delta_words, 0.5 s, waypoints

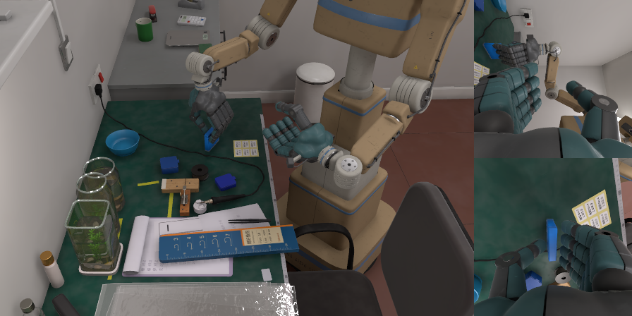R -94 996 1334, 11 99 -4, 88 -11 -45, 29, tips 0 -28 180, 43 27 183, 14 27 183, -14 27 183, -43 27 183. L 134 788 1107, -64 -13 76, 5 -99 -13, 56, tips 0 42 180, 43 -39 183, 14 -39 183, -14 -39 183, -43 -39 183. Camera 1075, 0 65 76, 100 0 0

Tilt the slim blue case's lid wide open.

R right 0 close 15t500507501i500491500m500491500r500491500l500491500 L right 0 tipaway 0 open 1t500501500i500501500m500501500r500501500l500501500
